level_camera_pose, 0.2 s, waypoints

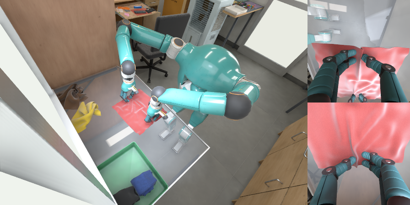R -70 717 592, 0 100 0, -71 0 -71, 13, tips 0 -15 145, 12 15 147, -12 14 146. L 75 717 449, -3 100 7, -71 3 -70, 11, tips 0 14 145, 12 -14 146, -12 -13 147. Base. Camera 1574, 9 78 62, 99 -12 0
R483679398500600500429500429013t500500500i500500500m500500500 L519679362497600507429503430011t500500500i500500500m500500500 B500500500

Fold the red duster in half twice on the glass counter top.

R482680398500600500429500429005t500503500i500495500m500497500 L519680362497600507429503430003t500496501i500504501m500505500
